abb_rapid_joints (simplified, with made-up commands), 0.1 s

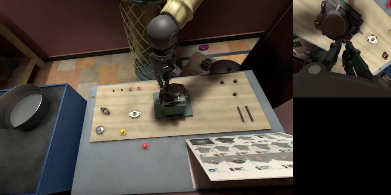R joints 109 -12 -64 113 80 -64 115, 568 -576 183, 0 0 -100, -48 -87 0, 14. Torso joints 743. Camera 785 -843 670, -39 29 -87, 74 67 -10
MoveAbsJ [108.9,-12.5,-64.2,113.1,80.0,-63.6,115.0], v10, fine, tool0;
g_MoveTo 14.3;
Set_torso [742.9];

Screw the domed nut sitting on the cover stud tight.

MoveAbsJ [109.5,-11.8,-63.6,112.8,79.4,-62.8,107.5], v30, fine, tool0;
g_MoveTo 24.2;
